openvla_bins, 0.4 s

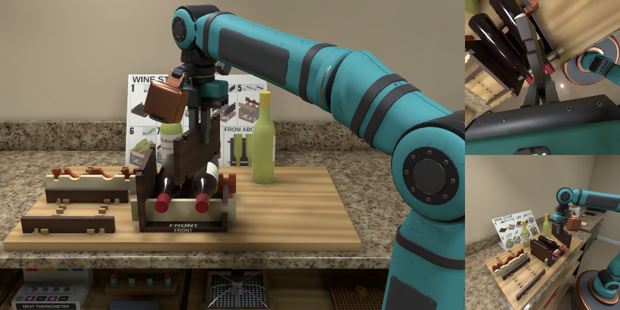R -68 -37 1014, -1 93 36, 93 14 -34, 12. Camera 1450, 0 -93 -36

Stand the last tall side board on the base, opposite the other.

152 142 181 129 81 110 0
